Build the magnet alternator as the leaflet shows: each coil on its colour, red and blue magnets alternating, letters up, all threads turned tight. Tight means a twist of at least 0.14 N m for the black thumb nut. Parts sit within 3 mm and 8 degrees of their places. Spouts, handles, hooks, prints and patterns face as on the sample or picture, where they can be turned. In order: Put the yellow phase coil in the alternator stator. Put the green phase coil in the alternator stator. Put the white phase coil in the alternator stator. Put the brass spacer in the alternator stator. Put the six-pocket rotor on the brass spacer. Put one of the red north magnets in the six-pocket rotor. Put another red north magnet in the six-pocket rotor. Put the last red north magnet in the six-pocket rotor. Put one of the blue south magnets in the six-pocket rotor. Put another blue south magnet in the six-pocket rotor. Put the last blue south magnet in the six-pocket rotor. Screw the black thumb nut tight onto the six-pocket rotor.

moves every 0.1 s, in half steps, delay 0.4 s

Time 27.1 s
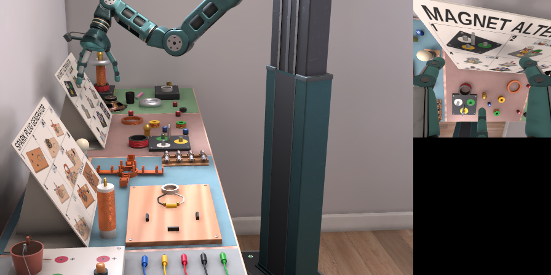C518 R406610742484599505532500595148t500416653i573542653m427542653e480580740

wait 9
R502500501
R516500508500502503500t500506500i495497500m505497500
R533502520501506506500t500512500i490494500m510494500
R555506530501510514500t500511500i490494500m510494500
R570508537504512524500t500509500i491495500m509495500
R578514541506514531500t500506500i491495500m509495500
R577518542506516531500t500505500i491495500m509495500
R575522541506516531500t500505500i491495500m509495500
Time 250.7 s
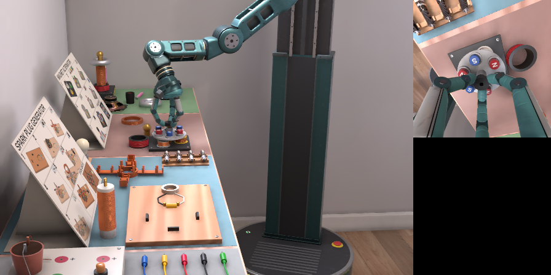C518 R471649733500600500436500577022t500479651i516509650m484509650e523585767

R500496500500612503500
R500496500500614503500
R498496499499606502500
R498496499499580502500
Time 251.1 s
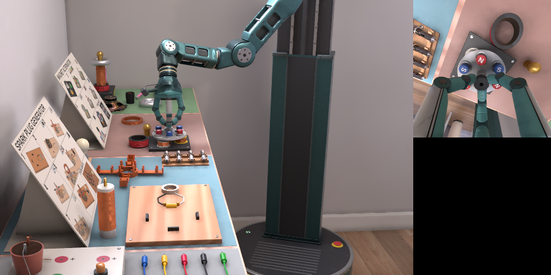C518 R471649733501600500511500599022t500479650i516509650m484509650e535598771

R497496500499550502500
R497496500500524500500
hold
hold
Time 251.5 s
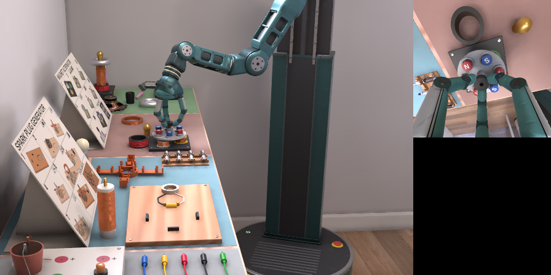C518 R471649733500600500574500567022t500479650i516509650m484509650e544604770

R500500500500500500500
hold
hold
hold
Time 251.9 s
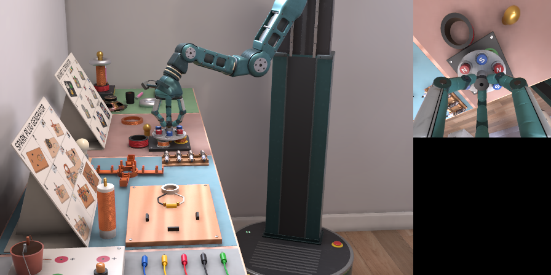C518 R471649733500600500581500558022t500479650i516509650m484509650e545604769

hold
R500500500500500500500t500526485i467482474
Ri467482474
Ri467482474
Ri467482474
Rt500518491i476488485m523487485
R497496500501498498500t500504498i494497497m506497497
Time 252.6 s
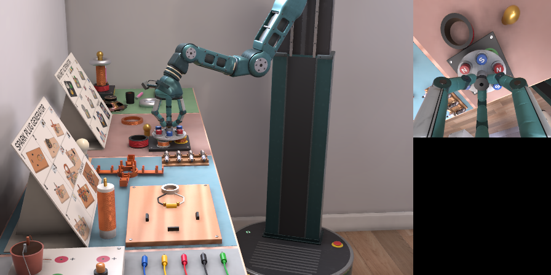C518 R471649733499600500582501557022t500479650i516509650m484509650e546604769

Rt500499500i501500500m499500500
R497496500t500499500
Rt500498500i501501500m499500500
Rt500498500
hold
Rt500501500m501499499
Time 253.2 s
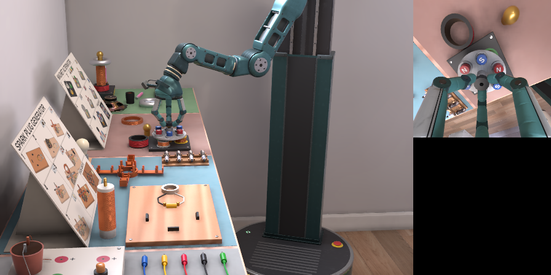C518 R471648733499600500582500558026t500478651i518510651m482511651e545604769

hold
hold
Rm502499499
R500500500500498500500
Rm502499499
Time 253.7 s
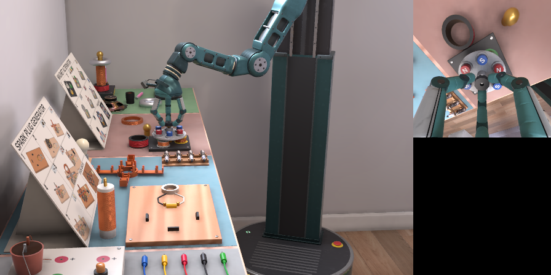C518 R471648733500600500581500558028t500477651i519511651m480511651e545604769

Rm502499499
Rm502499498
hold
hold
R499500502m503499499
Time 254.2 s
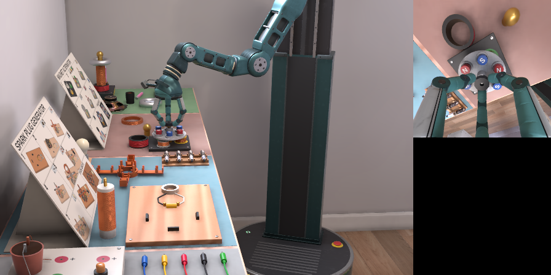C518 R471648733500600500581500559028t500477651i519511651m480511650e545604769

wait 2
R502500501500456500500t500501500m504498499
R502500501501410498500
R499500502500388500500m504498499
R499500502498386499500
R499500502498386499500
R499500502498384499500t500502499
R497500500498384499500
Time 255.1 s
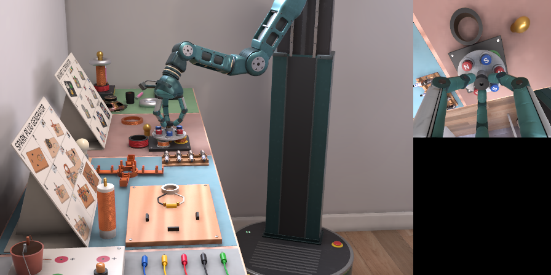C518 R471648733500600501551499586027t500477651i519511651m482511650e540601770

R497500500498390499500t500497501i500500501m497502502
R500500500498416499500i498499501m496503502
R500498500500446500500
R502498501501474498500t500498501i497498501
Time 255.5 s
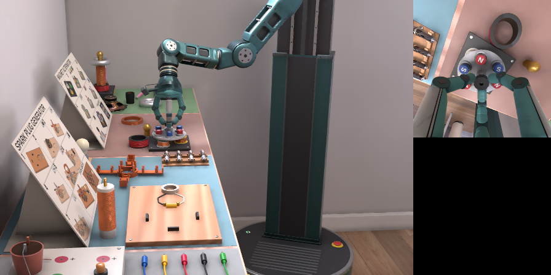C518 R471648733499600500472500596026t500477651i519511651m482510650e528591769

R503498500501490498500t500505499i494497497m506497498
R503500500t500513495i484491491m517490492
Rt500515494i482490489m518489491
R503500500500508500500t500518492i477487485m519489489
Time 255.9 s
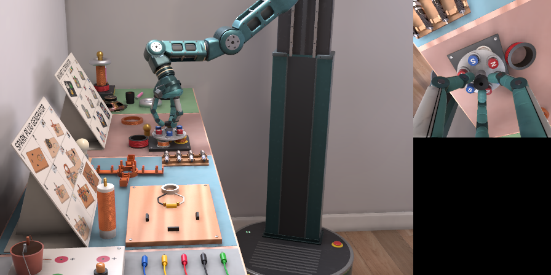C518 R471648733499600500427500568030t500474652i518510652m479512652e520582766

R500500500500546500500t500520490i474485482m522488486
R500500500500588500500t500522489i473484481m523487485
R503498500500610500500t500525487i470483478m526485482
R501498498499612502500t500528484i468481474m529483478
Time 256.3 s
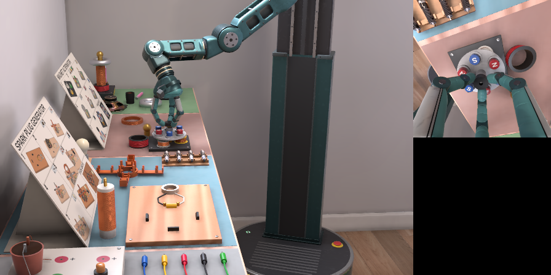C518 R471648733500600500426500567024t500477651i517510652m484509650e520582766

R500500500500612500500t500529483i466480472m530483476
R498498499502614501500
R498498499502614501500i467480473
R497498497500608503500
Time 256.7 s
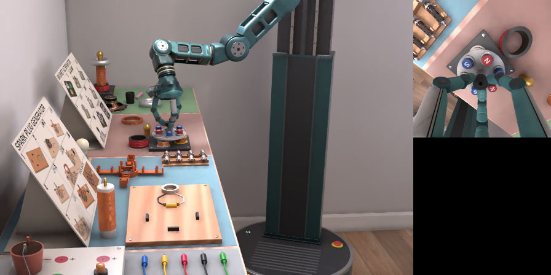C518 R471648734500600500479500598022t500477651i516509651m485509650e532595770

R497498497499582502500
R496498499499554502500
R494498498502526501500
hold
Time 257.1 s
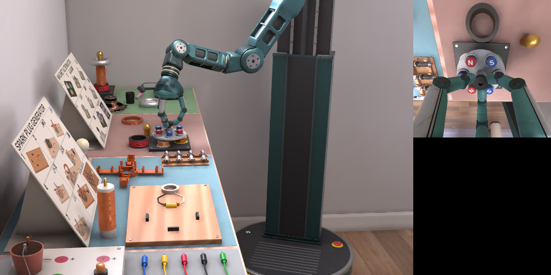C518 R471648734501600500557499582022t500477651i515509651m484509650e543603770

hold
R498500499500500500500
hold
hold
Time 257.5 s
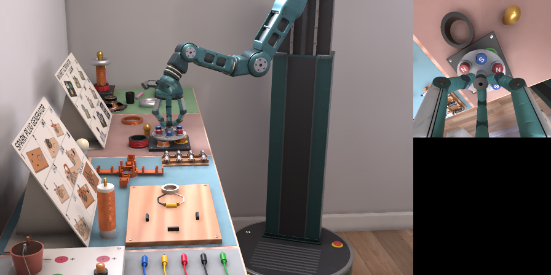C518 R472648733500600500581500559022t500477651i515509651m484509650e545604769

R497500500
R500500500500500500500
Ri468480473m530483477
Ri468480473
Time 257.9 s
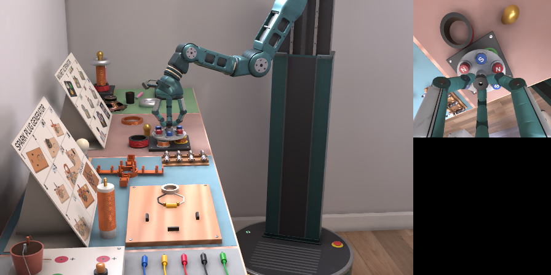C518 R472649733500600500581501558022t500477651i515509651m485509649e546604769

Ri468480473
R500500500500500500500i468479473
Ri468479473
Ri468479473
Rt500529483i468479473
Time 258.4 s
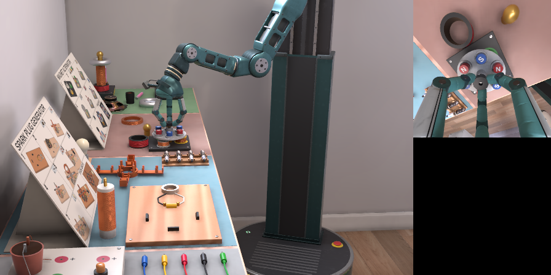C518 R472649733499600499582501558022t500477651i515509651m485509649e546604770

Ri468479473
R497500500t500517492i480487488m518490490
R494498501501498498500t500502499i498499499m502499499
R493496499t500499500i501500500m499500500
Rt500499500
R494498501t500498500i501500499m500500499
Rt500498500m500500499
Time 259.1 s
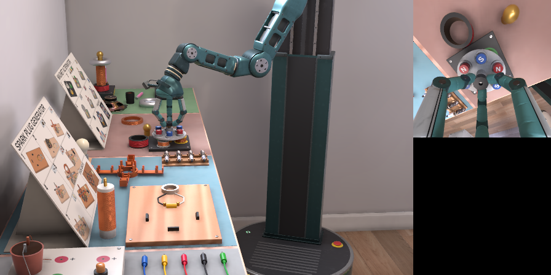C518 R472648733499600499582501558023t500477651i516509651m485509650e546604769

hold
Rt500501500
Rm503498498
hold
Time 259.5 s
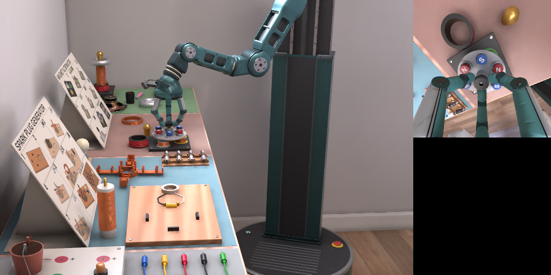C518 R471648733500600500581500558029t500475651i518510651m481511651e545604769

hold
R500500500501454498500t500501500m505497498
R500500500501408498500
R499500502500388500500m505497499
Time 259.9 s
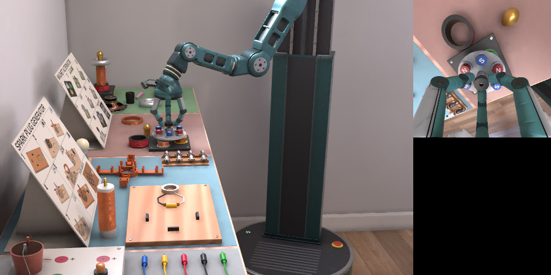C518 R471648733500600500581500558029t500475651i518510651m480511650e545604769

R497500503499386502500
R497500500498386499500i499499500
R497500500498386499500m504498498
R497500500498386499500
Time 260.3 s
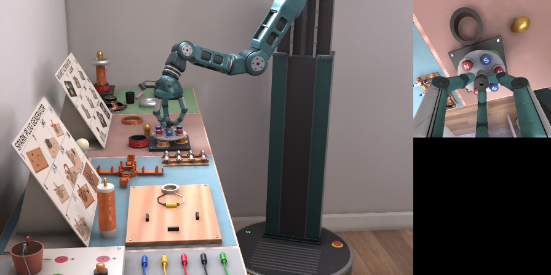C518 R471648733500600501551499586027t500476651i518511651m482510649e540601771

R497500500498390499500t500501501i503501501m497502502
R498500499498416499500t500509497i488493495m509495497
R500500500501446498500t500521490i474485484m523487487
R502500501501472498500t500529482i465480472m535480473
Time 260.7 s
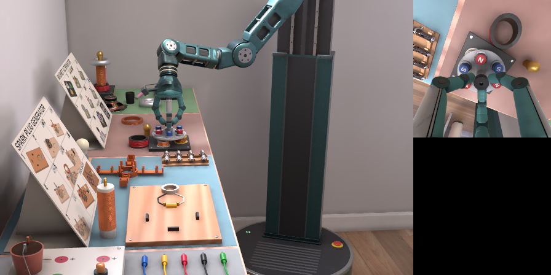C518 R471648733499600500472499596026t500476651i518511651m483510650e528591769

Rt500523487i473484480m528484480
Rt500519490i477487485m523487485
hold
R502498501500508500500t500522489i474485482m527485482
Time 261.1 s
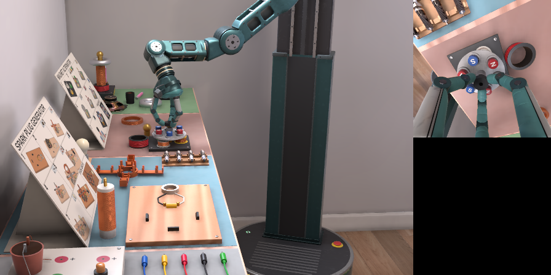C518 R471648733500600500427500568023t500478651i516509650m483510650e520582765

R500498500500546500500t500525486i470483478m530483478
R499500502502588501500t500524487i471484479m529483479
R500498503500610500500t500520490i476487484m525486483
R500498500499614502500t500523487i473485480m528484479
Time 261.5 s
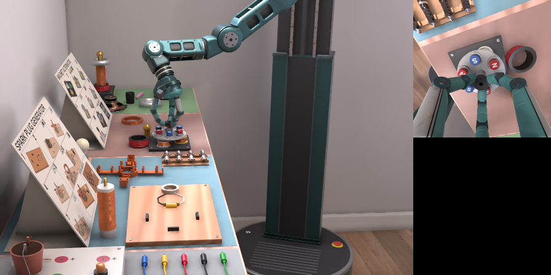C518 R471648733500600500426500567022t500478651i516509650m484509650e520582766

R500500500500612500500t500526485i469483477m531482476
R500498500500612500500t500527484i468482475m533481474
R498498499499612502500i468482475
R498498499500608503500t500521489i475486483m526485482
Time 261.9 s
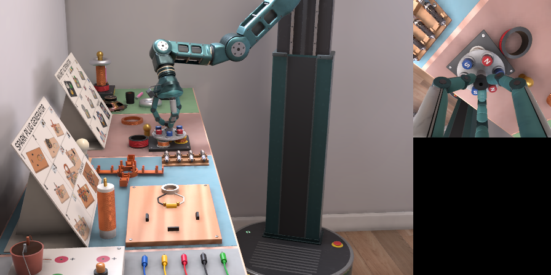C518 R471648733500600500479500598022t500478651i515509650m484509650e532595770

R497498500500584503500t500507497i491495495m510494495
R496498499499546502500t500499500i500500501m500500501
R496498499500480500500t500498500i501500500m499500500
R497500500501420498500t500498500i501500500
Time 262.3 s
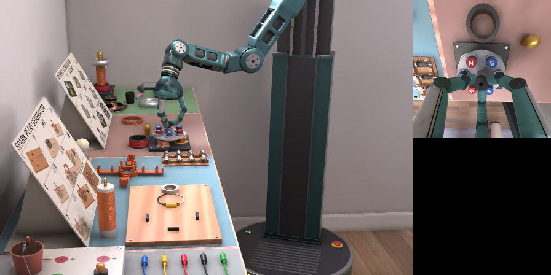C518 R471648733500600500557500582022t500479651i515509650m484510650e543603770

R497502500501390498500i500500499
R497502500500382500500
R500500500498382499500
R500500500498382499500t500501500m502499499
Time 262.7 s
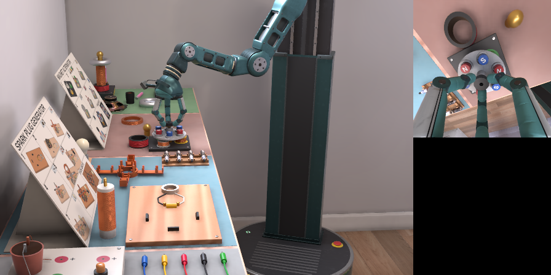C518 R471648733500600500567500574027t500477651i517510651m481511651e542602770

R500500500498382499500
R500500500500388497500t500497501i501501502m497502501
R503498500500414497500t500497501i500500502m497502502
R504498498500452497500i499499502
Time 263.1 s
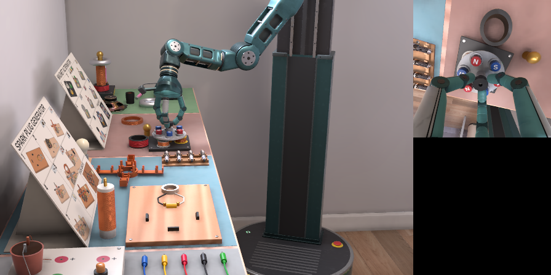C518 R471648733499600501492499600027t500476651i517510650m481511651e531594770

R503500500498518499500t500504499i495497498m504497499
R502498501500578500500t500518493i480488488m521488489
R503500503500610500500t500529486i468482475m534481477
R503498500498616499500t500530483i466480471m533481474
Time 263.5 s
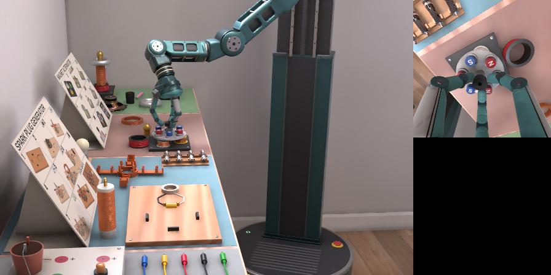C518 R470648733499600500430499571031t500473652i518510652m479512652e521583766

R503498500497616500500i467481472
R503498497499616502500i468481473
R501496496500616500500
R499496494499610502500
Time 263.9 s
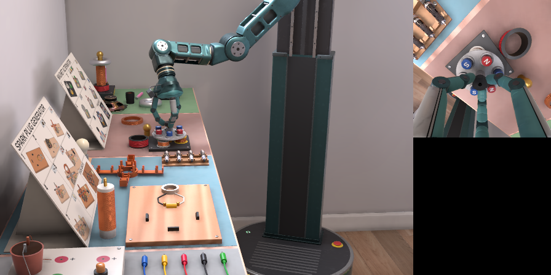C518 R470649734500600501477499597022t500477651i514508650m484510650e531595770

R497496495500584503500
R497496495500552503500
R494496495500526503500
hold
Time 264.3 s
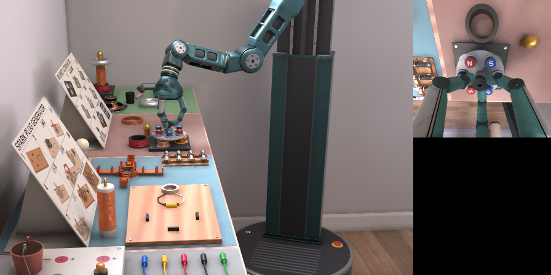C518 R471649734501600500557499582021t500477651i513508650m483510650e543603770

hold
hold
R498502499500500500500
hold
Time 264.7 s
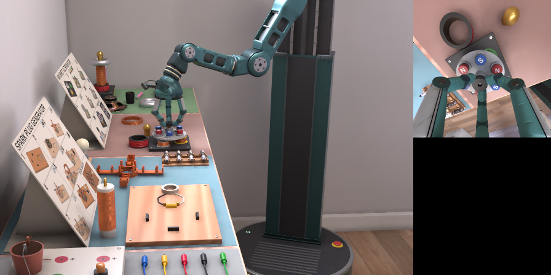C518 R472649734500600500581500558021t500477651i513508650m483510650e545604769

R498500499
hold
R498500499500500500500i469481474m532481475
hold
hold
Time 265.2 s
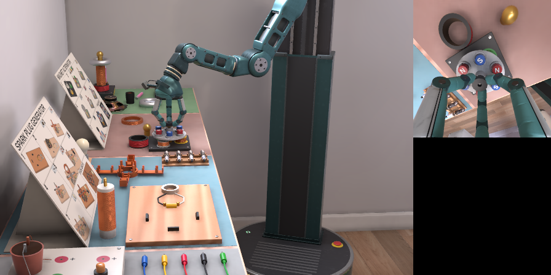C518 R472649734500600500582500558021t500477651i513508650m484510650e545604770

hold
R500500500500500500500
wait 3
R498500499t500524487i474484481m526484482
R497498497500498500500t500510496i489493494m511493495
R494496495502496501500t500499500i500500501m500500501
R494496495t500499500i501500500m499500500
Rt500498500i501500499m499500499
R494498498500500500500t500498500i501500499m499500499
Ri500500499
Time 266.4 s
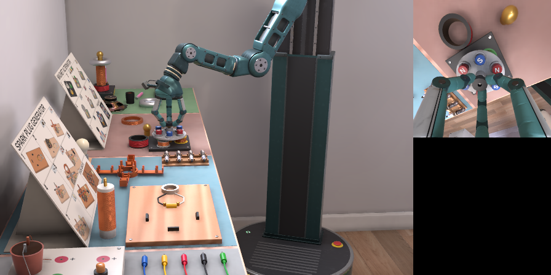C518 R472649734500600499582500558023t500477651i514508651m483510651e545604769

Rt500500499
Rt500502500m502499499
Rt500502500i499499499
Rm503498498
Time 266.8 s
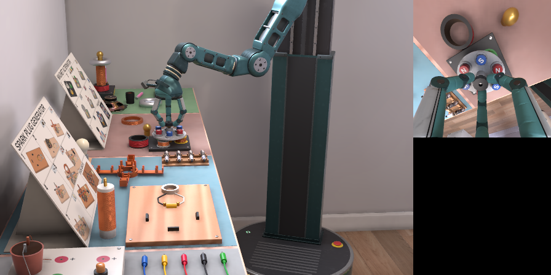C518 R471648734500600500581500559029t500474651i517510651m479512651e545604769

hold
Ri498499499
R500500500500496500500t500501500i497498499m504497498
R500500500500460500500m505497498
R500500500500416500500i497498498
R498500499500392500500m505497498
R498500499500388500500i496498498
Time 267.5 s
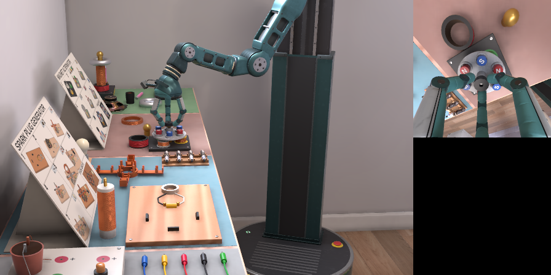C518 R471648733500600500581500559028t500476651i517510651m479512651e545604769

R498498499498386499500
R500498500498386499500
R500498500500386500500
R500500500500390500500t500502500i497498499m503498500
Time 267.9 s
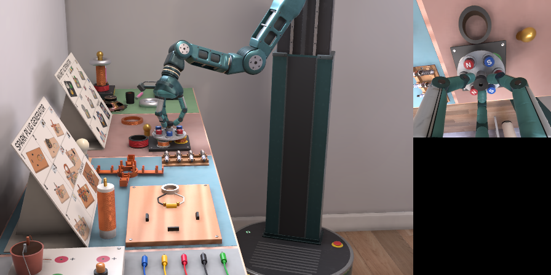C518 R471648733500600501534499594026t500476651i517510650m481511650e538600771

R500498500500414500500t500514494i484490491m516491492
R501498498498444499500t500525487i471483480m528484482
R502498501501472498500t500528484i468481475m531482476
Rt500521489i475486483m524486484
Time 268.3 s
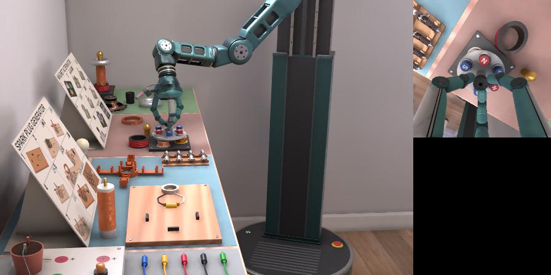C518 R471648733499600500454500589026t500476651i517510650m482511650e524588768

Rt500524487i473484480m527484481
Rt500527485i470483477m530483478
R503498500500506500500t500528484i469482475m532482476
R502498501500542500500
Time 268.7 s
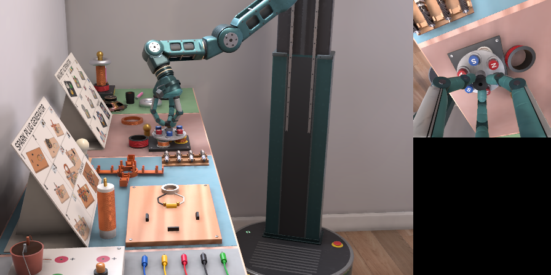C518 R470648733500600500425500567022t500478651i515508650m483510650e520581765

R502498501502586501500
R502498501500610503500t500527485i471483478m530483478
R503498500499614502500i471483477m530482477
R501498498499614502500t500528484i470482475m532481475
